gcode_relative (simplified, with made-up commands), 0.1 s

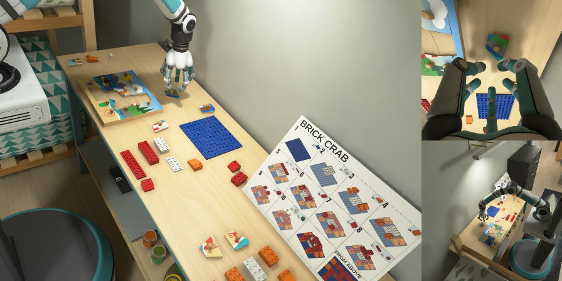R 665 135 90, 0 0 -100, 60 -80 0, 46, tips 0 -31 147, 30 -10 147, 19 25 147, -18 26 147, -30 -10 146. Base. Camera 68 -768 792, 51 55 -67, 81 -56 16

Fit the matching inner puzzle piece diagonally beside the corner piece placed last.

G91 G1 X2.5 Y-2.4 Z-1.1 A-0.1 B-0.2 C0.3 S47.1
